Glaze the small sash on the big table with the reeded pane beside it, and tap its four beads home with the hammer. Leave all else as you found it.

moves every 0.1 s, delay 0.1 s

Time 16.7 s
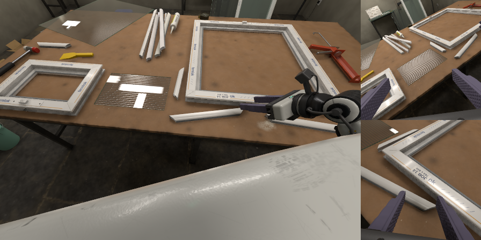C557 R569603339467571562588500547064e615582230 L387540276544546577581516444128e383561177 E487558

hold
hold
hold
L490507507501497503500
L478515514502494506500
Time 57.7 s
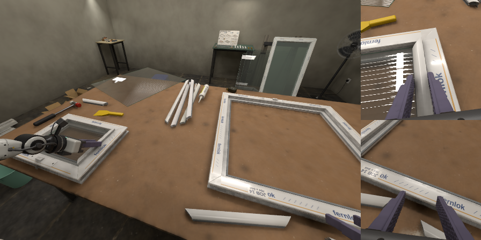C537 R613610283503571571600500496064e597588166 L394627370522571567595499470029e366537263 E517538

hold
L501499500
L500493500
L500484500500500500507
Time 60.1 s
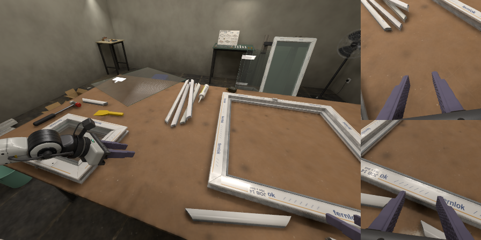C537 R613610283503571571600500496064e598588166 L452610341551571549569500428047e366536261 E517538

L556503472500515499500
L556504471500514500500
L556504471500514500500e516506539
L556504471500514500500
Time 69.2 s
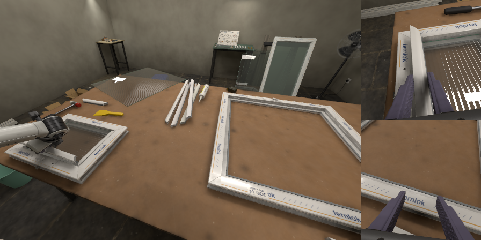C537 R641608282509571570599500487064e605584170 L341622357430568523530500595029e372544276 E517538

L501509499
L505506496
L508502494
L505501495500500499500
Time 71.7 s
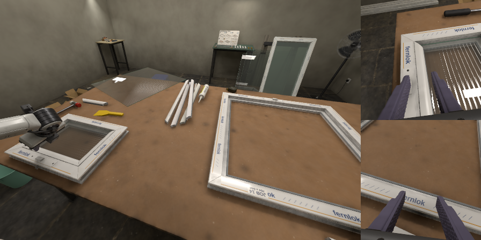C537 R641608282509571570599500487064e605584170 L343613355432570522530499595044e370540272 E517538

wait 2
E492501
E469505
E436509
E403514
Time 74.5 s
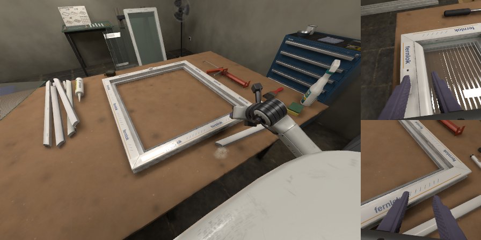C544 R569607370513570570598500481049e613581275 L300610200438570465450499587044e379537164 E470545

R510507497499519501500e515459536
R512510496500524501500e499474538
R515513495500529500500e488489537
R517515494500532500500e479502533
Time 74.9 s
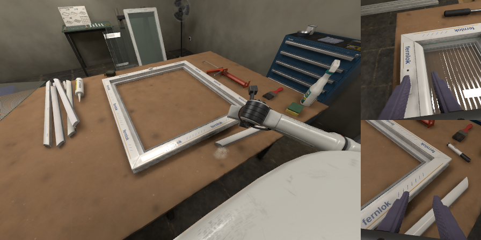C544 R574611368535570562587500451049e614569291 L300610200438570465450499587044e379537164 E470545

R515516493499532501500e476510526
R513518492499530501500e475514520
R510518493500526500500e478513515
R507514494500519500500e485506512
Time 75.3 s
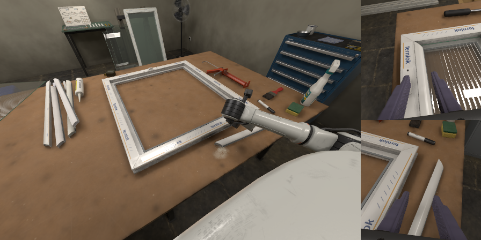C544 R580619365559571539555500417049e604574300 L300610200438570465450499587044e379537164 E470545

R505509496500512500500e493496511
R502504498500506500500e498495507
hold
hold
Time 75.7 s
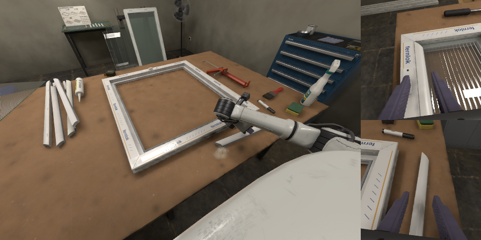C544 R582622364565570529541500409049e602573303 L300610200438570465450499587044e379537164 E470545

R504507501e503496500
R507515503e505492501
R508519503e504492502
R507519503e503493502
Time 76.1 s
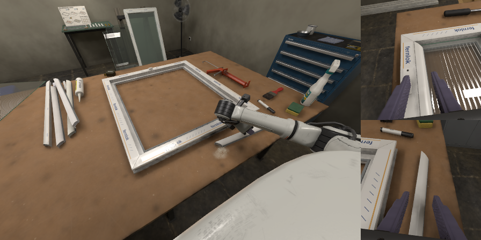C544 R584626365565570529541500409049e603570304 L300610200438570465450499587044e379537164 E470545

R505518502e502493503
R504515502e501494503
R502508501e501497502
hold
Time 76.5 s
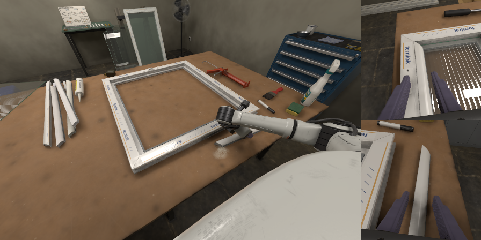C544 R586633365565570529541500409049e603568305 L300610200438570465450499587044e379538164 E470545

hold
R500500500500500500460
R500500500500500500460
R500500500500500500460
hold
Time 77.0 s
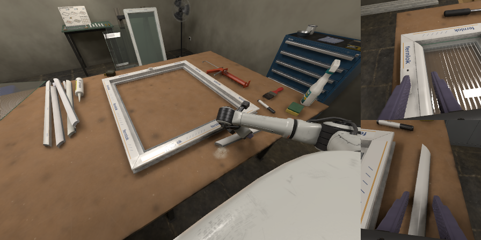C544 R586633365565570529541500409049e604568305 L300610200438570465450499587044e379537164 E470545

hold
R500500500500500500471
hold
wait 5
R500490500e502491503
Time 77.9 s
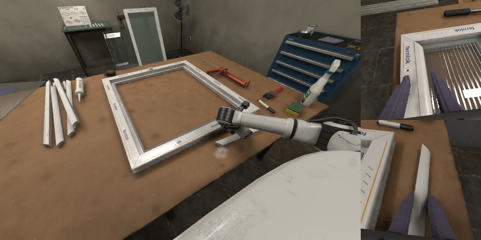C544 R586633365565570529541500409028e604568305 L300610200438570465450499587044e379537164 E470545

R500479500e505482506
R500467500e507474509
R500459500e507470509
R500457500e507475505
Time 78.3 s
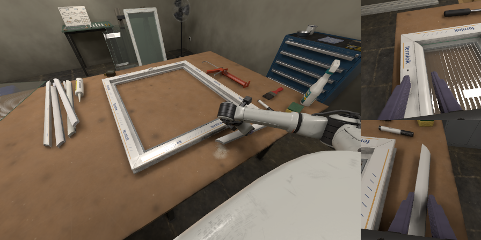C544 R586622365564570530542500409028e606558308 L300610200438570465450499587044e379537164 E470545

R501461499e505483502
R500470500
R500478500
R500489500
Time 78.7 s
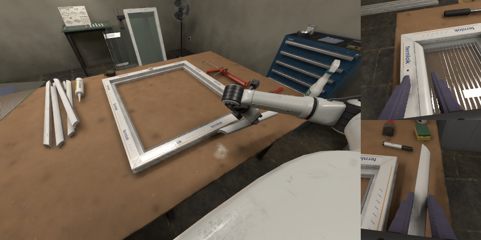C544 R586607365564571529541500409028e608552309 L300610200438570465450499587044e379537164 E470545

hold
hold
hold
B499500502
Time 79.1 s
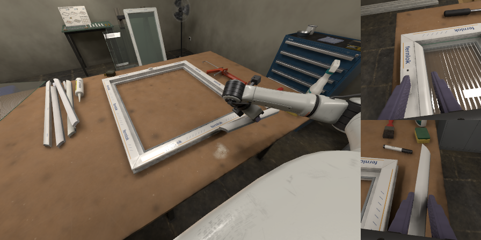C544 R586606365565571529541500409028e608552309 L300610200438570465450499587044e379537164 E470545

B494500509
L500500500 B487500518
B481500528
L500499498 B475499537
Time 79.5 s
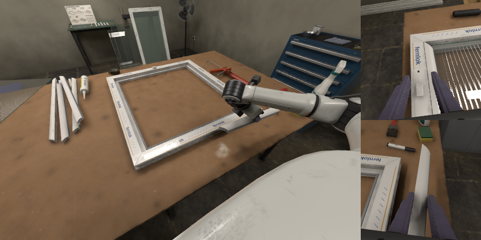C544 R586606365565571529541500409028e608552309 L300610200438570465450499587044e379538164 E470545

R499499500 L500500498 B469498545
B464498553
R500499500 B459498560
L500500499 B455498566
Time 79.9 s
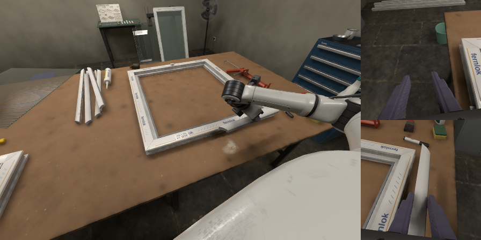C544 R586606365565570529541500409028e608553309 L300610200438570465450499587044e379537163 E470545

B452497571
R500500500 L501499499 B449496575
L501499499 B447496578
B445496580
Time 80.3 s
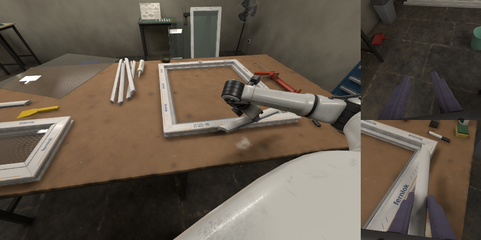C544 R586606366565570529541500409028e609553309 L300610200438570465450499587044e377537170 E470545

L500500499 B445496581
R500500500 B446496581
B447496579
B449496576
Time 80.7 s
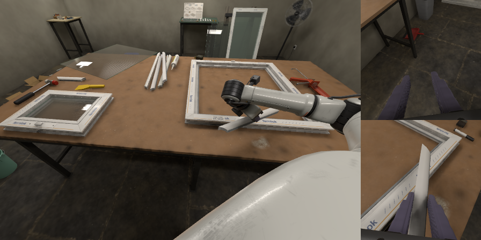C544 R586606366565570529541500409028e607553309 L300610199438570465450499587044e380537163 E470545

B451497571
B455497567
L500500501 B459497561
B463498554
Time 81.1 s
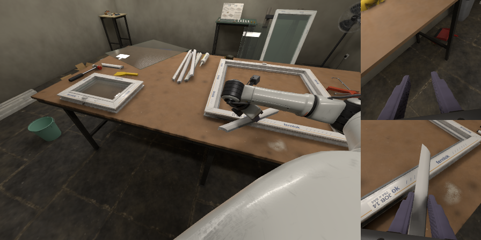C544 R586605366565570529541500409028e607553310 L300611200438570465450499587044e380537163 E470545

R501501500 L500500502 B468499546
B474499538
L500500502 B480499530
R501500501 B487500521
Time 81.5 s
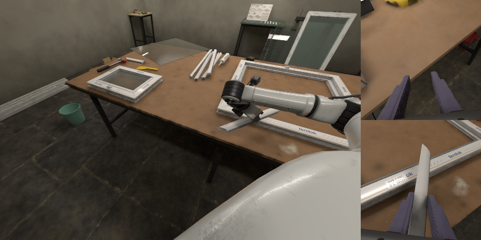C544 R586606366565570529541500409028e608553309 L300610200438570465450499587044e379537165 E470545

L500500502 B493500511
R500500500 L499501502 B499500503
B505500500
B510500501
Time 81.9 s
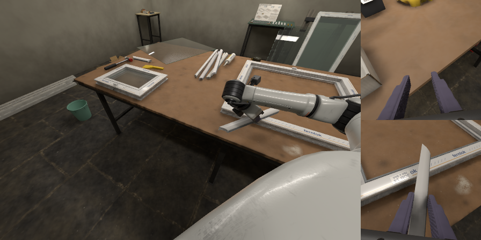C544 R586606365564571530541500409028e608552309 L300610200438570465450499587044e379538164 E470545

B514500503
R500500500 L500500500 B519500504
B524501505
B529501505
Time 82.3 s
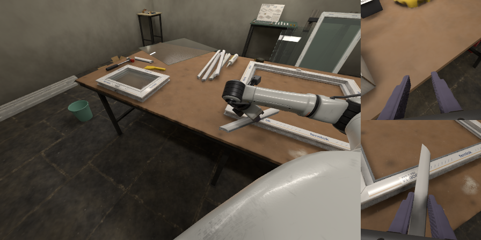C544 R586606365564571530541500409028e608552309 L300610200438570465450499587044e379537164 E470545

B533500506
B538500507
B542500509
B546500509
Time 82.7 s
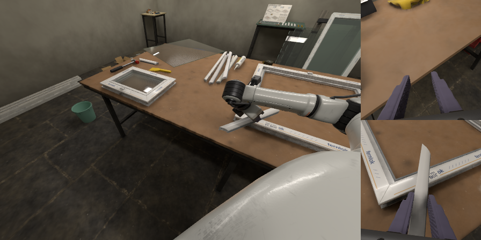C544 R586606365564571529541500409028e610552306 L300610200438570465450499587044e380537162 E470545

B549500510
B553501510
B557501511
B560501511
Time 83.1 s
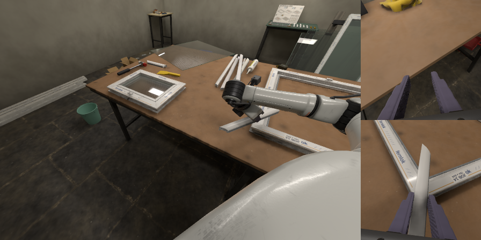C544 R586606365564571529541500409028e608552309 L300610200438570465450499587044e379537164 E470545

B563501512
B565501513
B567501513
B569500513
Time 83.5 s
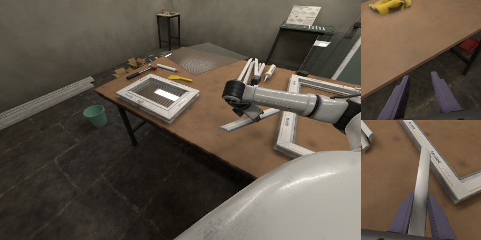C544 R586606365565571529541500409028e608552309 L300610200438570465450499587044e379537164 E470545

B571500514
B573501515
B574502514
B574501514
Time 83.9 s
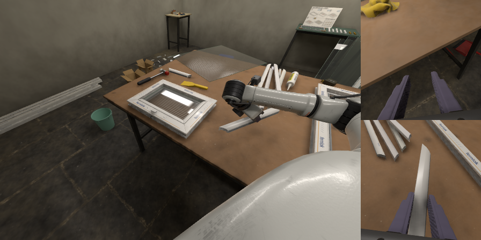C544 R586606365565571529541500409028e608552309 L300610200438570465450499587044e379537164 E470545

B574501514
B575501515
B575501515
B574501514
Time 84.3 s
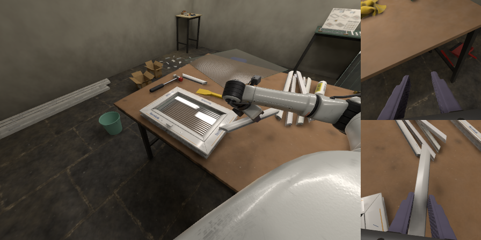C544 R586606365565571529541500409028e608552309 L300610200438570465450499587044e379537164 E470545

B572501514
B571501514
B570501514
B568501513
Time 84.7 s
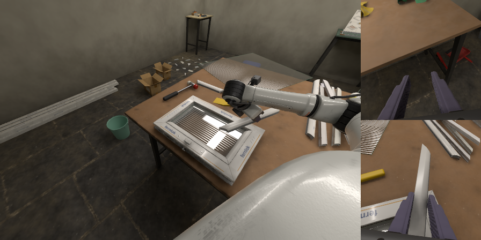C544 R586606365565571529541500409028e608552309 L300610200438570465450499587044e379537164 E470545

B565500512
B563500512
B560501512
B557501511
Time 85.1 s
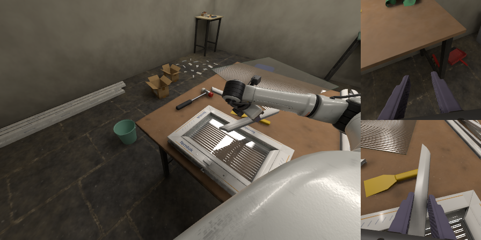C544 R586606365565571529541500409028e610552305 L300610200438570465450499587044e381537161 E470545

B554501510
B551500510
B547500509
L500500500 B542500508
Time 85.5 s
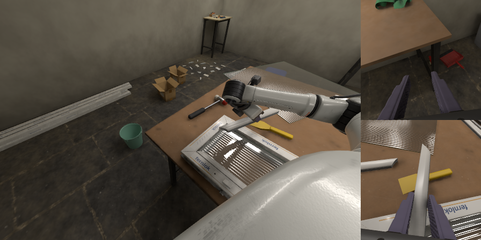C544 R586606365565571529541500409028e608552309 L300610200438570465450499587044e379537164 E470545

B538500507
B534500507
B530500506
B525501505
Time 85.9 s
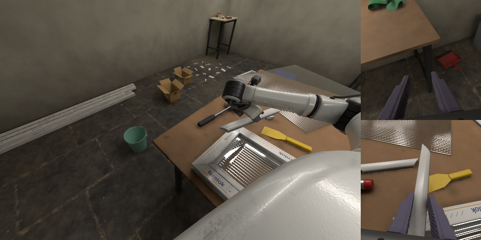C544 R586606365565571529541500409028e608552309 L300610200438570465450499587044e379537164 E470545

B520501504
B515500503
B510499502
B505500501
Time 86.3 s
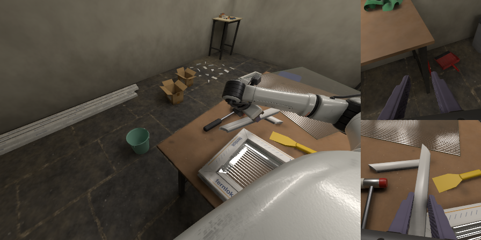C544 R586606365565570529541500409028e608552309 L300610200438570465450499587044e379537164 E470545

hold
hold
hold
hold
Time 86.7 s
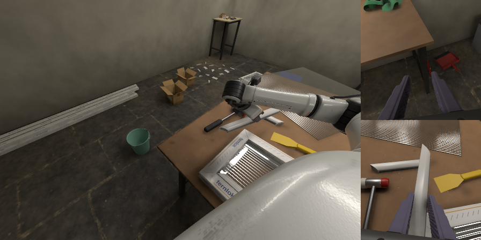C544 R586606365565571529541500409028e608552309 L300610200438570465450499587044e379537164 E470545

hold
hold
R500488500e501491502
R500477500e502480504
R499474500e502474505
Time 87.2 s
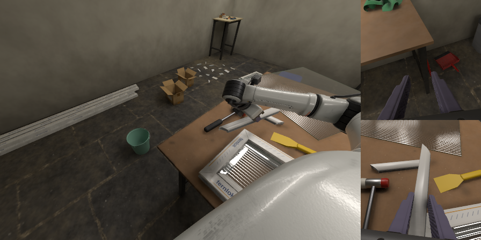C544 R586602365565570530542500409028e608548310 L300610200438570465450499587044e379537164 E470545

R500475500e503475503
R500476500e501477503
R500477500e501477502 Le500500499
R500477500e501478502
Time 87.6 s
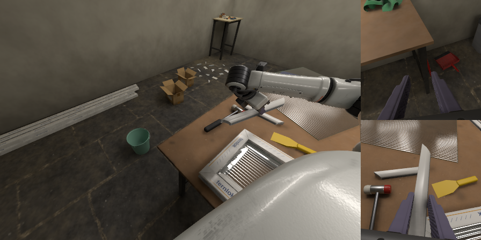C544 R586591365564571529541500409028e609538311 L300610200438570465450499587044e379538164 E470545

R500481500e501482500 Le500499501
R500490500e500490500 Le500501500
hold
hold
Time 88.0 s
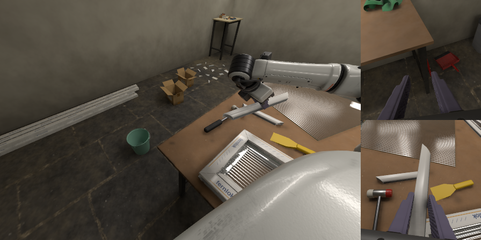C544 R586586365564571529541500409028e609533311 L300611200438570465450499587044e379538164 E470545

hold
B501500503
B507500515
B515500533
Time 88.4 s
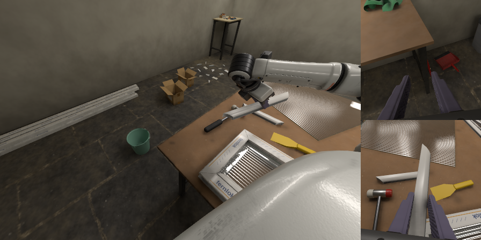C544 R586586365564571529541500409028e608533313 L300611200438570465450499587044e379538163 E470545

R498500501 L499501499 B523501549
R497500502 B526502555
B525501552
B519501540
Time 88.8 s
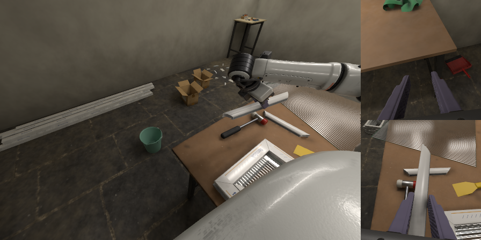C544 R586586366565570529541500409028e609533311 L300611200438570465450499587044e380538163 E470545

R502500499 B510500522
L501499500 B506500506
R503499498 L501499501 B512500499
B526500499
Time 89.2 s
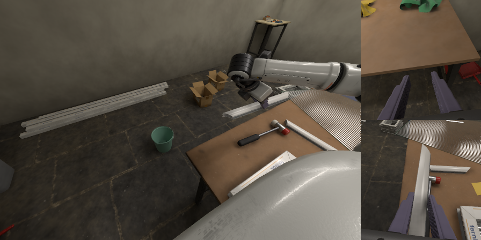C544 R586586366565570529541500409028e609533312 L300611200438570465450499587044e379538165 E470545

R498501502 B541500500
B551500500
B558500500
B561500501
